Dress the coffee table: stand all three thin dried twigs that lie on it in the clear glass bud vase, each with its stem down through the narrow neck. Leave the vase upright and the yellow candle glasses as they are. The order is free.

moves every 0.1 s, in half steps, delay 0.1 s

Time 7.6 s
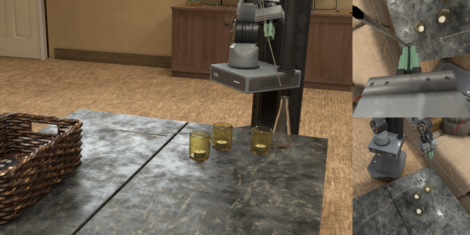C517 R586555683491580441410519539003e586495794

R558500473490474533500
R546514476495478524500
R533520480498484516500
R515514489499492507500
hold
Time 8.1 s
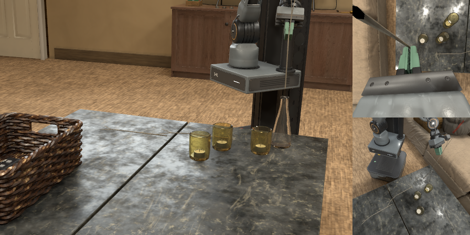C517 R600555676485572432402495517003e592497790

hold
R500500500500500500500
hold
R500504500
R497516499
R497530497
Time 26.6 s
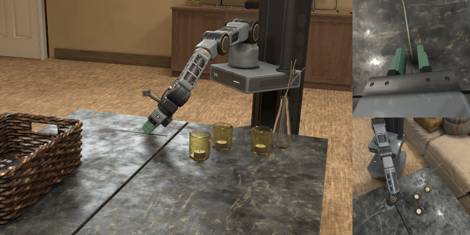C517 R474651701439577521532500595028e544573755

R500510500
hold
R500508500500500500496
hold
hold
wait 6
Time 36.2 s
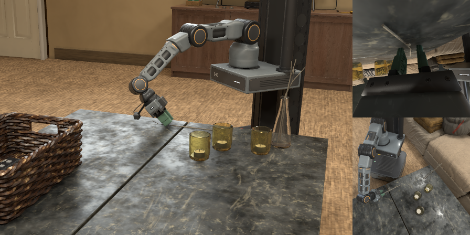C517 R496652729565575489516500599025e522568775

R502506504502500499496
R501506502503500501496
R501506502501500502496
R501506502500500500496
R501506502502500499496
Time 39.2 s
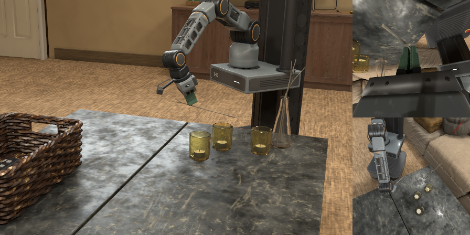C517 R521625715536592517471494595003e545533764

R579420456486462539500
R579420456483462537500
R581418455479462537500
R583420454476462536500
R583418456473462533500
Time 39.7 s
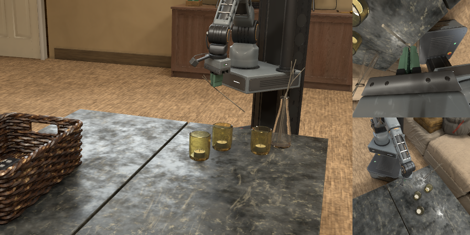C517 R543604703496599510442490581003e568514768

R586418457471462530500
R589418458470462528500
R591418459467460525500
R592418461465458521500
R595418462465458519500
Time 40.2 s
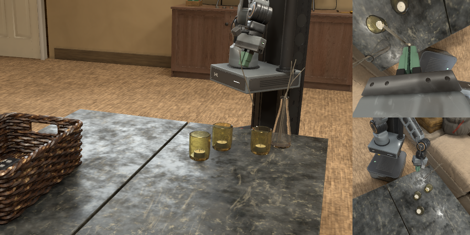C517 R566582691470593477420489559003e584502780

R598420459466458517500
R598424459466458517500
R590432460469460515500
R578444465475464513500
R559460471481474510500
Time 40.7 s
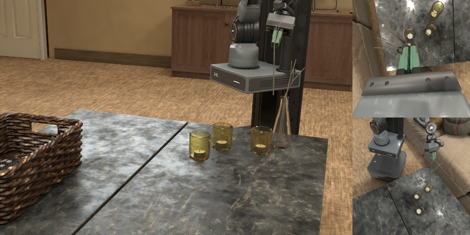C517 R591561680472575440405487528003e591498789

R543476478487482505500
R521490487493490503500
hold
hold
R500500500
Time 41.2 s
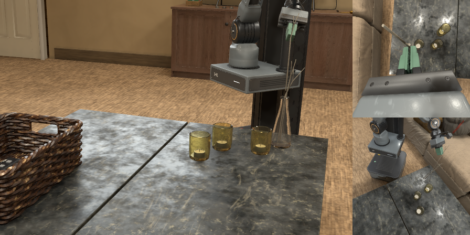C517 R601555675478566428403484515003e593498789

R500502500
R498516501
R496532502
R498542501
R501546502
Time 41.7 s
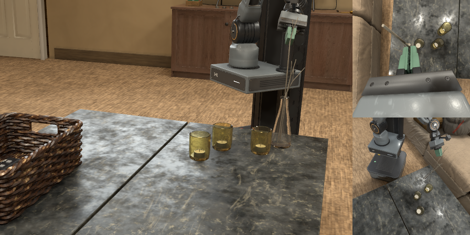C517 R601559675478566428403484516003e593498789

R501554502
R500566500503500501500
R501580497504500500500
R501590497507500501500
R501592497507500501500
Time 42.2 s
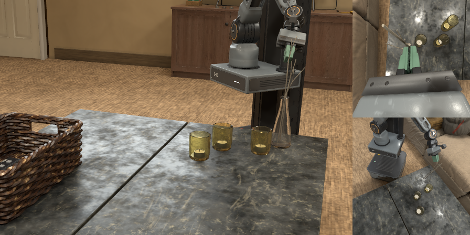C517 R601577675477568430403483515003e595501783

R500590500507500501500
R500584504
R499576507504500500500
R500560506
R500544504
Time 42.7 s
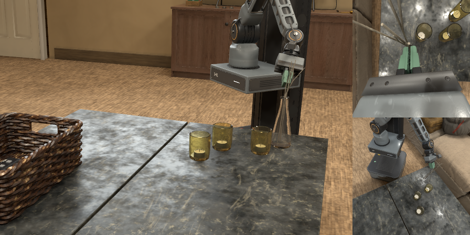C517 R601599675477571434403481514003e597509772

R499522503
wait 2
R500500500
hold
R500500500500500500516
R500498500
hold
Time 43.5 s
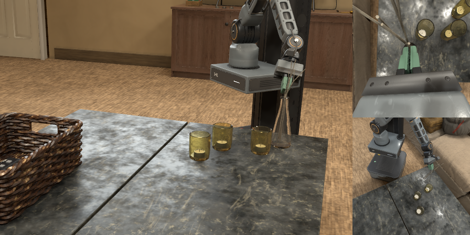C517 R601603675477571434403481514003e598512770

R500498500
hold
hold
hold
hold
R503498523
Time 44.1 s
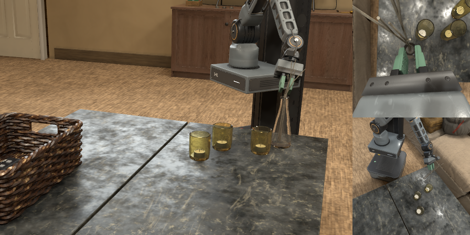C517 R601603675477571434403481514019e598511770

R508494549500500500540
R511480578500500500540
R514468594500500500540
R513450599500500500540
R511442589500500500540
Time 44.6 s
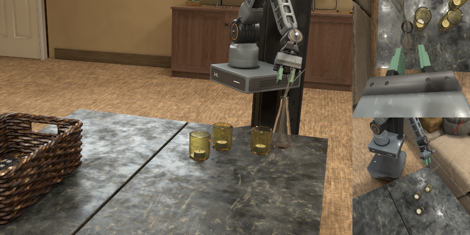C517 R604598693477571433403482514036e598504780

R508448564500500500535
R506462541
R503480518
R500494506
hold
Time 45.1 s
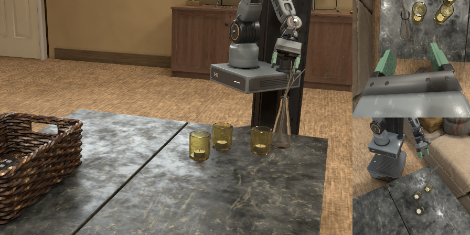C517 R606588705477571433403482514075e595495796

hold
hold
hold
hold
hold
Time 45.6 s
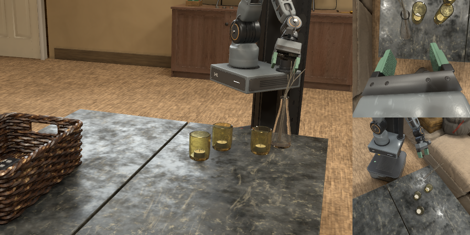C517 R606588705477571433403482514075e595495796

hold
hold
hold
hold
hold
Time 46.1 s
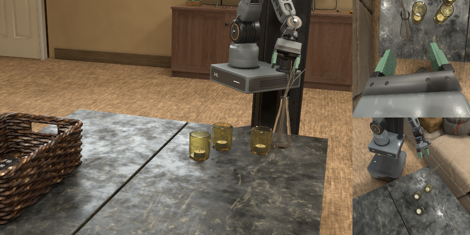C517 R606588705477571433403482514075e595495796

done
